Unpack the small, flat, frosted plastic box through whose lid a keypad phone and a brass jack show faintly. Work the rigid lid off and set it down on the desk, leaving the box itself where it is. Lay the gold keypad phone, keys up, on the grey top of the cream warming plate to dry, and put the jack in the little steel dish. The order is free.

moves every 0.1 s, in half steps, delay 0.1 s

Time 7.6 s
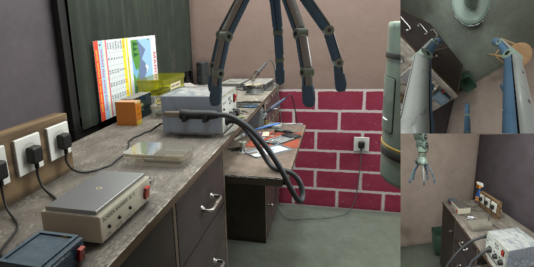C515 R520527401500600500469500405182t500400692i595469692m559581692r441581692l405469692e555415422

hold
Ri504499499l496499499
Ri515495493l485495493
Ri527491486l473491486
Ri530490483l470490483
Ri526492483l474492483
Ri517495487l483495487
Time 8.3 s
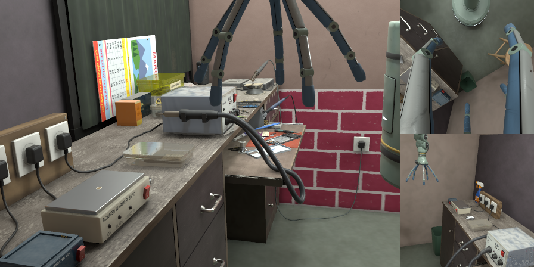C515 R520527401500600500469500405182t500400691i621461679m559581692r441581692l379461679e555416422

hold
hold
hold
R500504500
R500518500e500518500
R500534500e500534500
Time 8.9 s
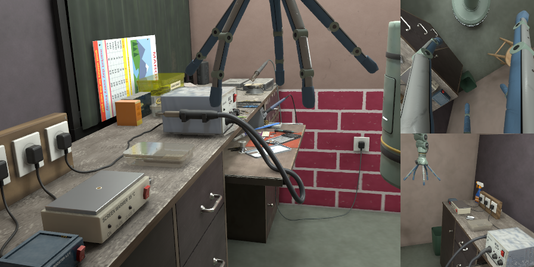C515 R520528401500600500469500405182t500400691i638455666m559581692r441581692l362455666e554416422

R500546500e500546500
R500554500e497550499
R500552500e497548499
R500544500e500542500
R501538502e502540499
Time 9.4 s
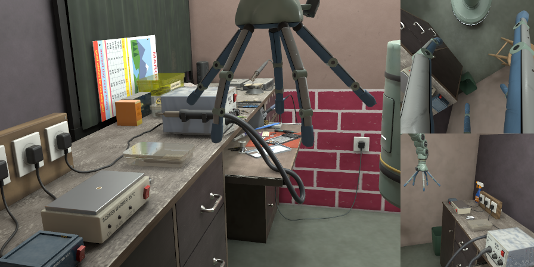C515 R520541401500600500469500405182t500400691i638455666m559581692r441581692l362455666e554427421

R501540502e503540501
R500540500e500540500
R502534499e501536502
R500520500e504526503
R500506500
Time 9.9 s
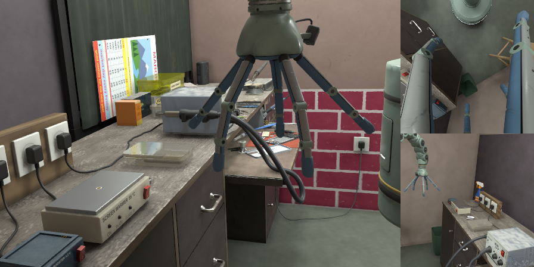C515 R520551401500600500469500405182t500400691i638455666m559581692r441581692l362455666e554438421

hold
hold
hold
R499502503t500501500
R490502521t500506500m497495500r503495500
R481504543t500512500m493491500r507491500
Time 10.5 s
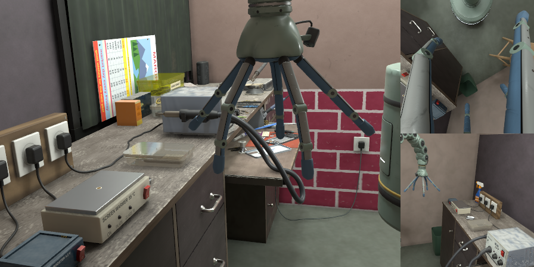C515 R520551401500600500469500405182t500400692i638455666m559581692r441581692l362455666e555439422

R468508570t500511500m493491500r507491500
R460510589t500509500m494491500r506491500
R454512601t500506500m494491500r506491500
R455512603t500505500m495493500r505493500
R453512604t500505500m498497500r502497500
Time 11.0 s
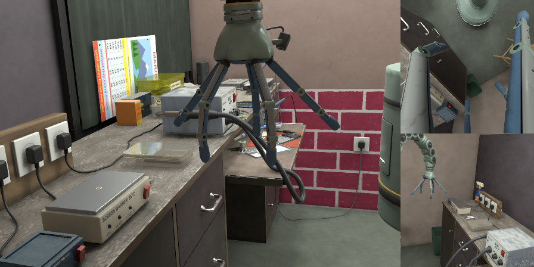C515 R511553420500600499469500405154t500416692i638455666m549567692r451567692l362455666e547439436

R453510604t500499500m499498500r501498500
R452512602t500510502i497501502m492489501r508489501l503501502
R453512604t500501500i500500499m499499500r501499500l500500499
R453512604t500506500i501500499m498497500r502497500l499500499
R453510604t500498498m504505499r496505499
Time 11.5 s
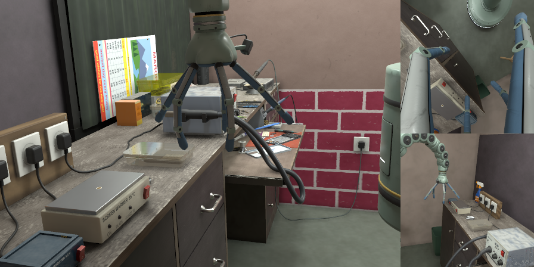C515 R499556448501600499469500405132t500425693i636456668m542557692r458557692l364456668e537443456

R452512602
R452514602
R451510603
R455512603
R452516602
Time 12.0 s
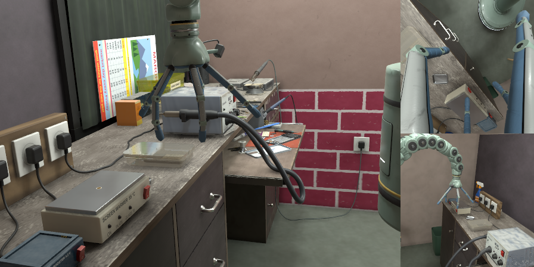C515 R487559475501600499469500405141t500423691i638455666m545562691r455562691l362455666e529451475

R452518602
R452524602
R456528600
R459530592
R461528584e473578554
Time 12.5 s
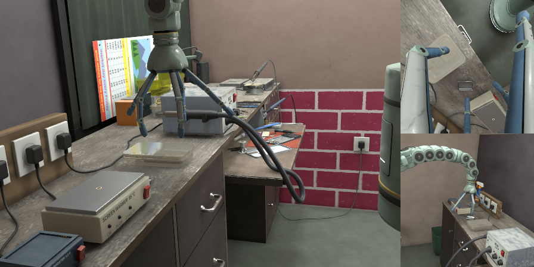C515 R474564503501600499469500405141t500423691i638455666m545562691r455562691l362455666e520467489

R468524565e482570554
R478522546e490564547
R489514523
hold
hold
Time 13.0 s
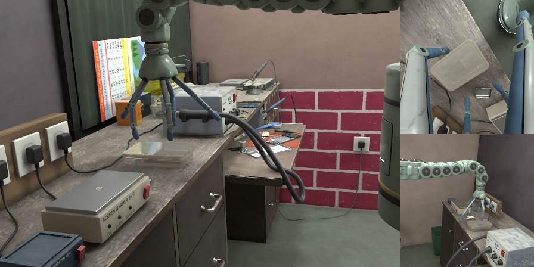C515 R467570518500600500469500405141t500423691i638455666m545562691r455562691l362455666e515486501

hold
R498522501
R496546502
R497562504e498540510
R497564504e499542512
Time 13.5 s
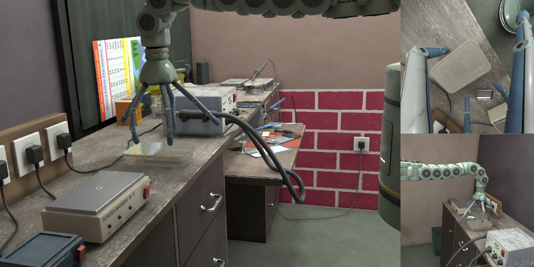C515 R467574519500600500469500405141t500423691i638455666m545562691r455562691l362455666e515490502

R497550504
R496534502t500507500m498498500r502498500
R499516503t500509500m497496500r503496500
Rm497496500r503496500
Rt500497500m497496500r503496500
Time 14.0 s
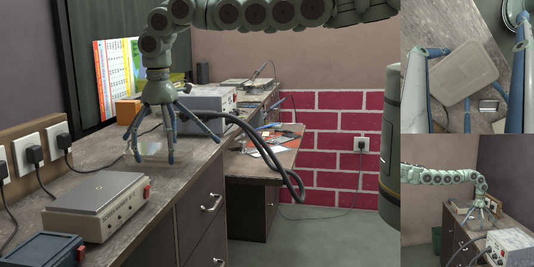C515 R467586519500600500469500405135t500428691i638455666m544560691r456560691l362455666e515499503

Rm497496500r503496500
R500502500m497496500r503496500
R500502500m497496500r503496500
R500502500m497496500r503496500
R500502500m497496500r503496500
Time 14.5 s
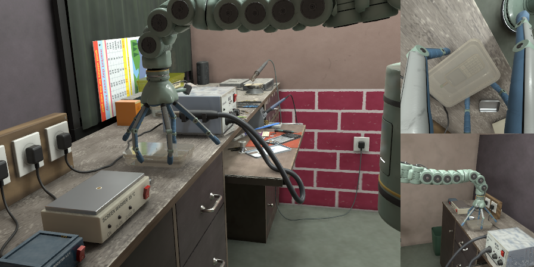C515 R467586519500600500469500405126t500425691i638455666m539554691r461554691l362455666e515499503

Rm497496500r503496500
Rm497496500r503496500
Rm500501500r503496500
Rr503496500
R500502500t500504500m500499500r500499500
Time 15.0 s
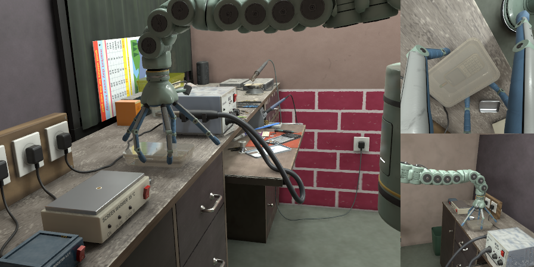C515 R466586519500600500469500405118t500425691i638455666m536550691r465549691l362455666e515499503

Rt500516501i498501502m494492500r504494500l502501502
Rt500529499i493502506m487482498r511485498l507502506
R500500500t500539496i491503508m482475496r519473495l509503508
Rt500539496i491503507m481475496r521472495l509503507
Ri491503507m482477496l509503507
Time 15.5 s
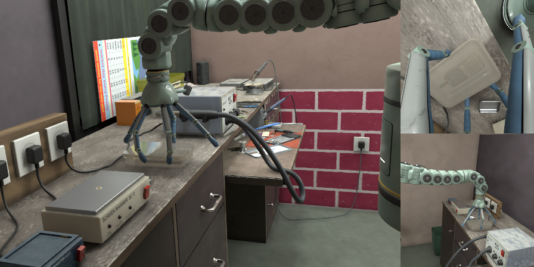C515 R467587519500600500469500405110t500431691i632457671m534546691r466547691l368457671e515499503

Ri491503507m483478496l509503507
Rt500539496i491503506m483478496r519474495l509503506
Rt500530498i494502504m487484498r514480497l506502504
Rt500510501i502499498m496494500r505493500l498499498
Rt500499500i507498495m500501500r500501500l493498495
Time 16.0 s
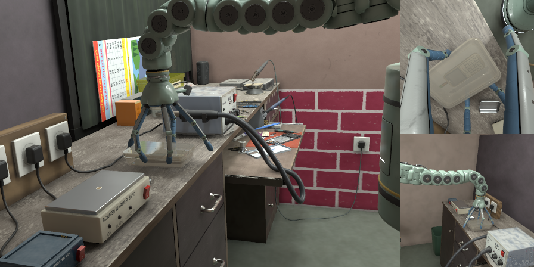C515 R467587519500600500469500405109t500431691i619461681m533546691r467546691l381461681e515500504

Rt500499500i506498496m501501500r499501500l494498496
Rt500499500m501501500r499501500
Rt500499500m501501500r499501500
Rt500497500i502499498m504506500r496506500l498499498
Rt500496500i508498494m508511500r492511500l492498494
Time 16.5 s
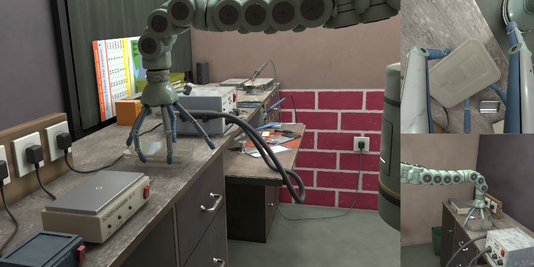C515 R467587519500600500469500405116t500426691i625459677m535548691r465548691l375459677e515499503

Rt500498500i510497492m506508500r494509500l490497492
Rt500503500i509497492r497504500l491497492
Rt500505500i506498495l494498495
Rt500505500r501499500
R500498500
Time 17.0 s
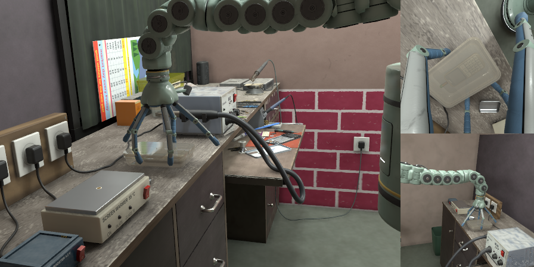C515 R467587519500600500469500405131t500427691i638455666m541557691r458558692l362455666e515499503

R501488502t500502501
R501480502t500500501i500500499m498497500r501498500l500500499
R501484502m497496500r503496500
Rt500499500m497496500
Rm497496500r503496500
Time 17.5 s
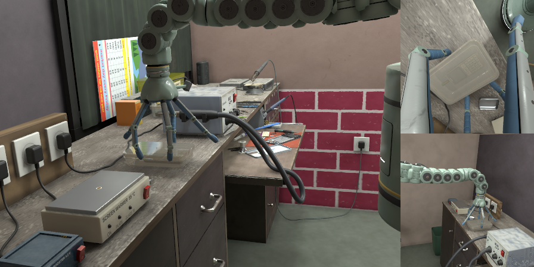C515 R467584520500600500469500405125t500428692i633457671m540554691r461554691l367457671e515496504

Rm497496500r503496500
Rm500499500r503496500
Rt500504500m499499500r500499500
Rt500508500i504499496m498497500r501498500l496499496
R500498500i502500499m497496500l498499499
R500488500t500507500i501500500m497495500r503496500l499500500
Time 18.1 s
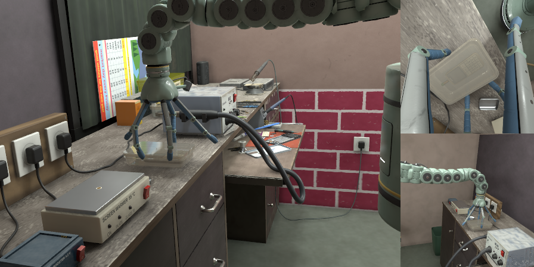C515 R467584520500600500469500405122t500428692i632457672m538553691r462552691l368457672e515497504

R500478500i500500499l501500500
R500468500i498501501l503501502
R500462500l502501501
R500466500
R502474499
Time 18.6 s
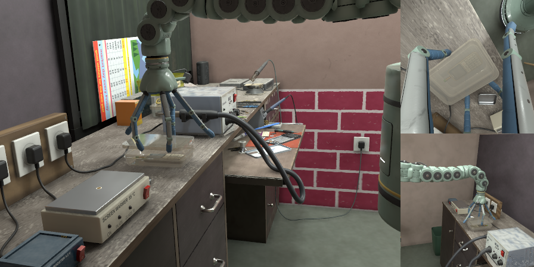C515 R467577520500600500469500405121t500429691i624460678m538552691r462552691l376460678e515492504

R502486499
hold
hold
hold
R509500518
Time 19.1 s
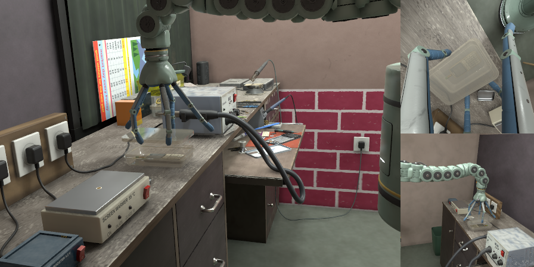C515 R467574520500600500469500405121t500429691i623460678m538552691r462552691l377460679e515491504

R519500538
R531498563
R533498580501500502500
R542500593
R544504592501500502500
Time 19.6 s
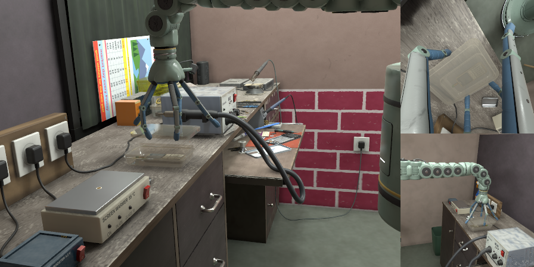C515 R472574532500600500469500405121t500429691i623460678m538552691r462552691l377460679e519485511

R541512591
R537526584i506498495m496496500r504497500l494498495
R524550553m496496500r504497500
R508568521m496496500r504497500
R500560504503500501500m496496500r504497500l494498495
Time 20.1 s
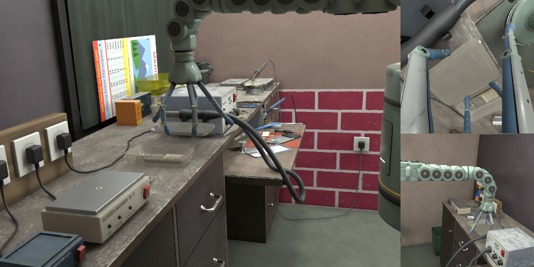C515 R482580553499600500469500405121t500429691i624460678m538552691r462552691l377460678e525490526

R501542502m496496500r504497500
R501528497m496496500r504497500
R499522498m496496500r504498500
R498512501m496496500r504498500
Rm496496501r504498500
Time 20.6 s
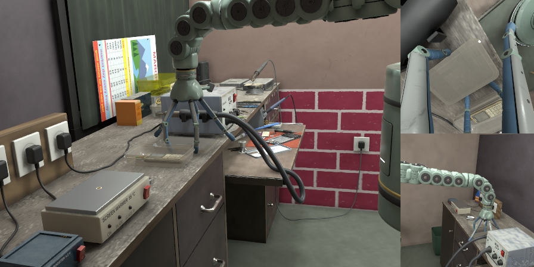C515 R482591554499600501469500405121t500429691i624460678m538552691r462552691l375460677e525498526

Rm496497501r504498500
Rm496496501r504498500
Rt500505500i504499497m497497500r503498500l496499497
R500502500t500502500i501500499m499499500r501499500l499500499
R500500500t500499500i501500500m500501500r500501500l501500500
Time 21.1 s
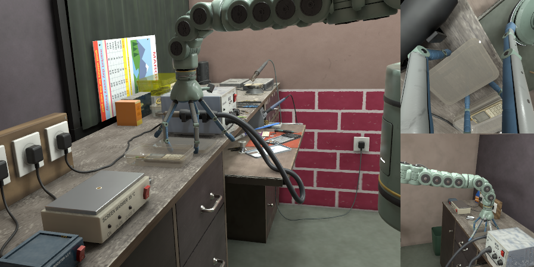C515 R482591554499600500469500405121t500429691i624460678m538552691r462552691l375459677e525499526

R500498500t500499500m501501500r499501500l501500500
R500496500t500498500i502499499m502502500r499502500l497499498
R498480501t500498500i499500501m502503500r498502500
R497458499t500508500i513496488m497496501r502497500l480494483
R496432497t500515500i513496488m493491501r506492500l484495486
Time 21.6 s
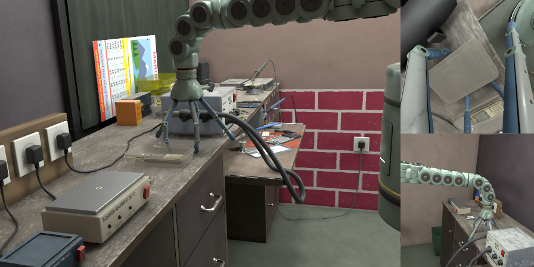C515 R482589554499600501469500405126t500426691i625459677m539554691r461554691l378460679e525496526

R494418487t500516500m492489501r507490500
R478432460499500503500m493490500r507490500
R462462427t500504500m493490500r507490500
R452484412t500503500m493490500r507490500
R450496409500500500500t500506500m493490500r507490500
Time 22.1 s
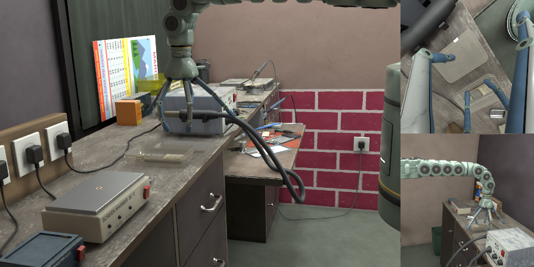C515 R478573545497600501469500405092t500444691i638455665m529541691r470541691l367457670e524482520

R453500414t500511500m494492500r506491500
R458500420501500502500t500512500m497496500r503496500
R468500440t500512500m498497500r502497500
R478500460t500501500
R488502484498500501500t500502499i496501504m497496499r503495499l497499497
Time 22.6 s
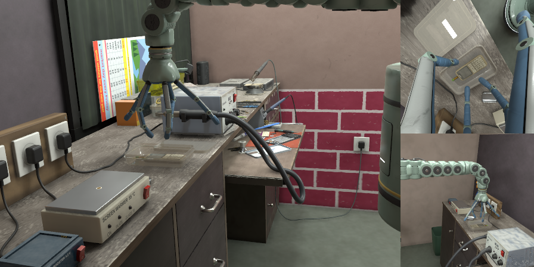C515 R467573525497600502469501405066t500456691i638455665m522530692r478530691l367457670e517484506

Rt500502500i501500500m500499500r500499500l495498495
Rt500504500
Rt500504501
R502500499t500501500i499500500m499499500r501498500
R506506499501500502500t500501500m500501500r500500501e502472486
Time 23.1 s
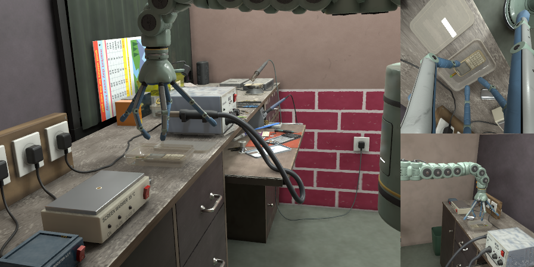C515 R465573522496600501469500405060t500462691i639455665m520528691r479529691l366456670e516487505

R513514498502500504500t500502500i502500498r500501500l495498495
R516518492503500505500i503499497
R522524496504500507500i503499497e519458488
R530538489503500510500i505498495l495498495e524468486
R530546488503502510500i505498495e522482491
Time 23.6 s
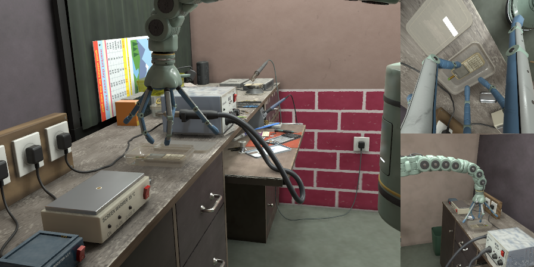C515 R468577521493600503469500405058t500465691i633457671m521529691r479529691l365456668e519478502

R521546492i505498495l496499496e512504496
R507542496501500502500i505498495l498499498e499522498
R502534499e496524500
R499522503t500504500i505499496m498497500r502497500l499500499e497518499
R498510501t500505500m497496500r503496500
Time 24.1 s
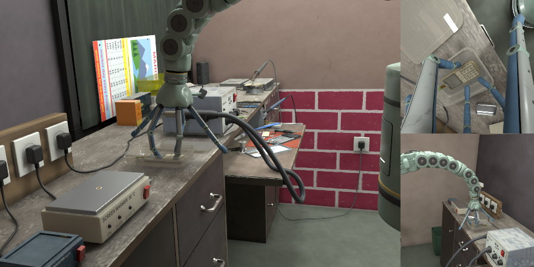C515 R472588519488599504468500405058t500465691i635456669m521528691r479529691l362455666e521479501

R497506499t500505500m497496500
R498502501t500501500m498497500r503496500
Rt500501500m500500501r501499500l497499497
Rt500506498i498501502m498497499r503497499l499500499
Rt500509497i493502506m497495499r503495498l504501503
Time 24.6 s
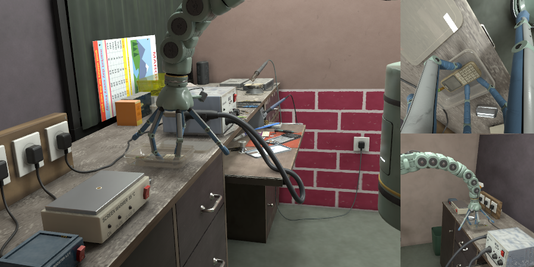C515 R472589519488599503468499405051t500468692i638455666m518525691r481526692l365456669e521480501

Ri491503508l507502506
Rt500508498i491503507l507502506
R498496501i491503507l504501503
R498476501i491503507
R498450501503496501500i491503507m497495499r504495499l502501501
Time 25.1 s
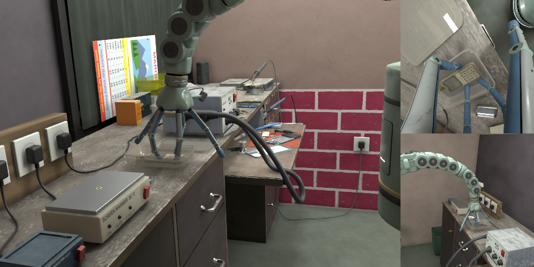C515 R472589519488599503468499405049t500469691i625459676m518525691r482525691l377460679e521480501

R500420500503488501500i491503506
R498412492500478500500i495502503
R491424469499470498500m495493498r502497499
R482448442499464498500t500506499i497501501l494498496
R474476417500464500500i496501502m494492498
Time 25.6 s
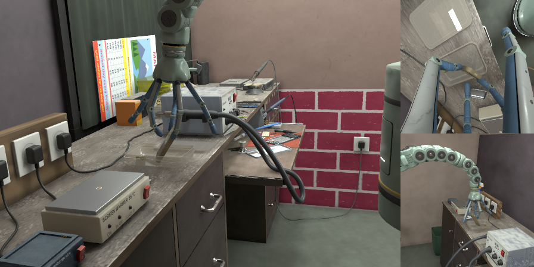C515 R470570515487599502486500401044t500472691i616462683m518525691r486520690l384462683e524466500

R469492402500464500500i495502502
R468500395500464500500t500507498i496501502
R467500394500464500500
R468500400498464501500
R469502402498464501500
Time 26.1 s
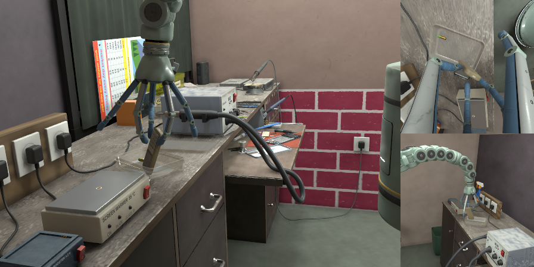C515 R462568489487599498519501402043t500472691i609464686m518525692r486519690l378460679e519466485

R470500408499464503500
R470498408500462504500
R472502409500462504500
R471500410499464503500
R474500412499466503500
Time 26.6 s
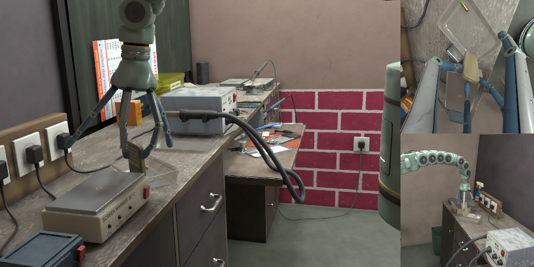C515 R454568463486599494551502414043t500472691i609465686m518525692r486519690l378460679e514472471

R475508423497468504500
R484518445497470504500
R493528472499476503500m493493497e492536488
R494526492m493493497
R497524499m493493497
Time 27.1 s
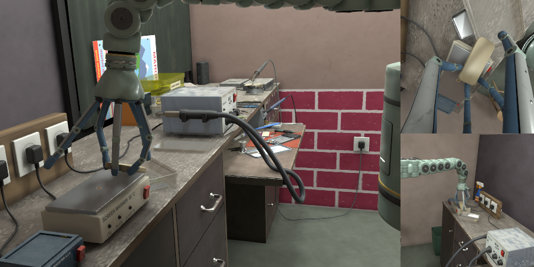C515 R449571449487599490571503429042t500472691i609465686m518525692r486519690l378460679e511486463

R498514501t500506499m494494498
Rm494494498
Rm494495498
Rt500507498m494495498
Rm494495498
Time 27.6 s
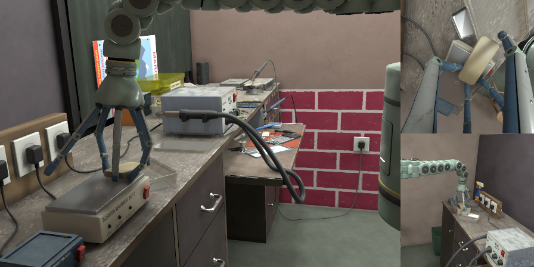C515 R449574449486599490572503430042t500471692i609465686m518524691r486519690l378460679e510488463

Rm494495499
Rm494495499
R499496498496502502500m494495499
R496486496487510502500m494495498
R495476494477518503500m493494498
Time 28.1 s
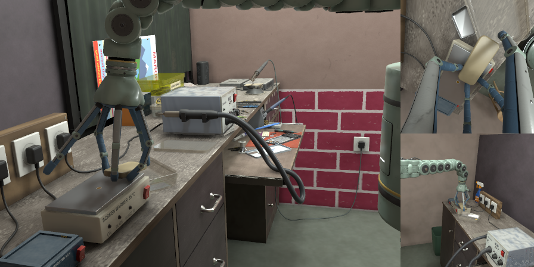C515 R449574448486598489571503430043t500472692i609465686m518525691r486519690l378460679e511487464

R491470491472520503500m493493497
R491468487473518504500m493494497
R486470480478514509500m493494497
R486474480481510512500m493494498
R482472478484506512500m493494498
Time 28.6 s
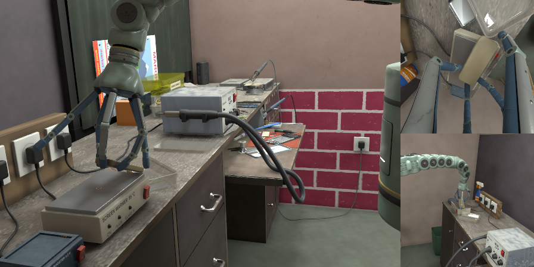C515 R446566443478593470559488420042t500472691i609465686m518525691r486519690l378460679e513478471

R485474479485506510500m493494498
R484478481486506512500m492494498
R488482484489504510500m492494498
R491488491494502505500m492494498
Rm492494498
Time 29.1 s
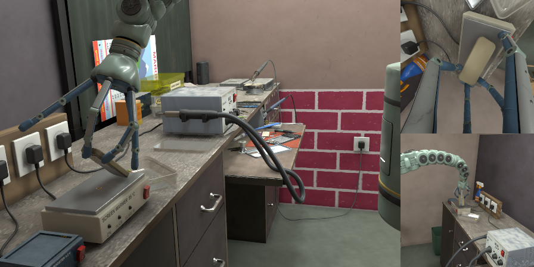C515 R441559438468586461557484419042t500472691i609465686m518525691r486519690l378460679e515473473

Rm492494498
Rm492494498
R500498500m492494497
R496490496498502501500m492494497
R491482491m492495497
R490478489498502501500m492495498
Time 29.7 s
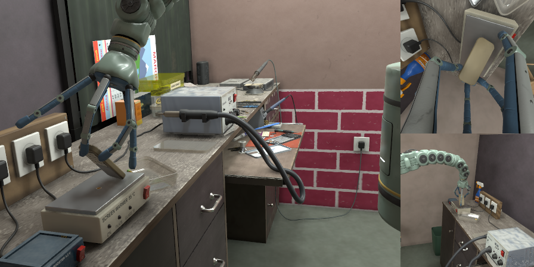C515 R440558437467585460556483419042t500472692i609465686m518524691r486519690l378460679e515472473

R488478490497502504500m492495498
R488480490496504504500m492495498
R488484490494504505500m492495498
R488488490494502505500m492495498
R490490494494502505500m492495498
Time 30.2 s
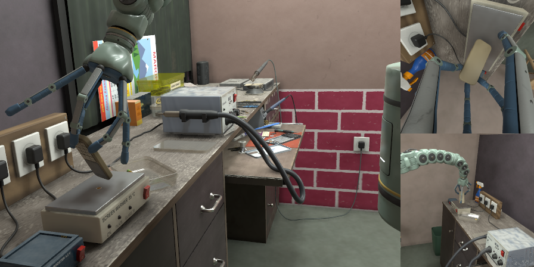C515 R437553434464583458555482418042t500472691i609465686m518525691r486519690l378460679e515471472

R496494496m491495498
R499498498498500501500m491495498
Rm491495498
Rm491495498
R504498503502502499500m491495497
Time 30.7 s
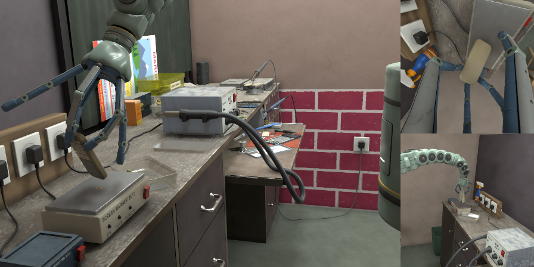C515 R436552433461581456555481418042t500472691i609465686m518525691r486519690l378460679e516471472

R511498508507506492500m491495497
R519498515513510487500m491495497
R521498521516512483500m491495498
R522496522516514483500m491495498
R521494523518516482500m491495498
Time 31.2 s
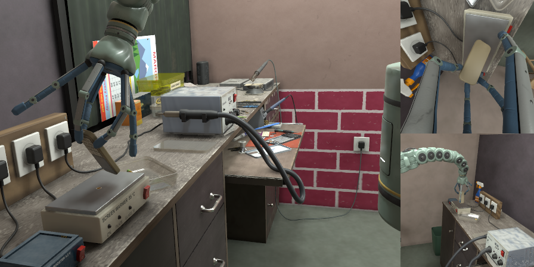C515 R440552437466587464548484414042t500472691i609465686m518524691r486519690l378460679e516468469

R524496522518514482500m491495498
R519498520514512484500m491495498
R514500515510508488500m491495498
R505500506506504495500m491495498
R502500499500500500500m491495497
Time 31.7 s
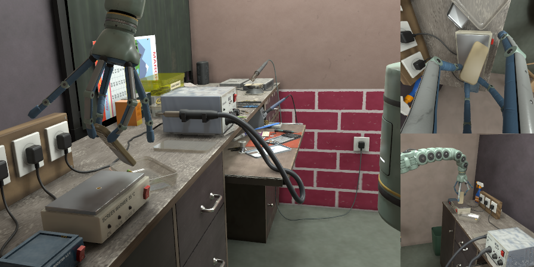C515 R445551443475595480535490407042t500472691i609465686m518525691r486519690l378460679e516467465

R496500491487492511500m491495497
R492502488478486520500m491495497
R490500489476484523500m491496498
R487498488476484523500m491496498
R488500490476484523500m491496498
